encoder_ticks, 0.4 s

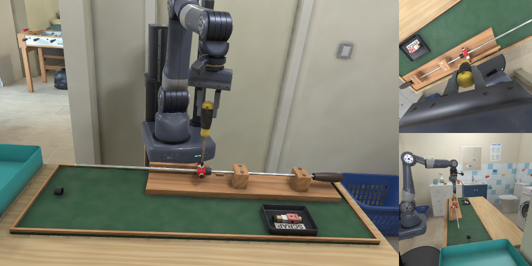R joints 0 17 74 0 89 25, 474 -1 1042, 0 0 -100, -43 -90 0, 31. Torso joints 386. Base. Camera 1200 -271 1332, -86 30 -42, 29 95 8
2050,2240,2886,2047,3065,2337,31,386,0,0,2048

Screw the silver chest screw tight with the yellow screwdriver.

2053,2243,2881,2052,3071,1732,21,386,0,0,2048
